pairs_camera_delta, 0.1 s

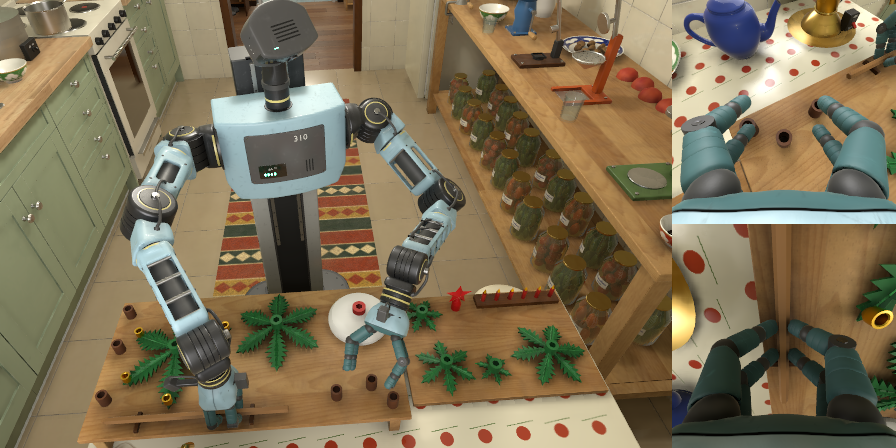R -207 360 889, 3 74 67, -6 -67 74, 8, tips 19 -13 130, 19 11 131, -19 11 131, -19 -13 131. L 67 286 891, -35 93 -15, -90 -28 34, 69, tips 19 43 131, 19 -42 131, -19 -42 131, -19 42 131. Base. Camera 948, -2 -74 -67

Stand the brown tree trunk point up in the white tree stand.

R: position x=+0 y=-8 z=-7 rotation rx=+0.0 ry=-0.1 rz=+0.0 grip=-8 thumb thumb_x=+0 thumb_y=+14 thumb_z=-6 index index_x=+0 index_y=-22 index_z=-12 middle middle_x=+0 middle_y=-25 middle_z=-13 ring ring_x=+0 ring_y=+25 ring_z=-12 | L: position x=+0 y=+0 z=+0 grip=-1 thumb thumb_x=+0 thumb_y=+0 thumb_z=+0 index index_x=+0 index_y=+0 index_z=+0 middle middle_x=+0 middle_y=+0 middle_z=+0 ring ring_x=+0 ring_y=+0 ring_z=+0 | base forward=+0 left=+0 turn_left=+0.0
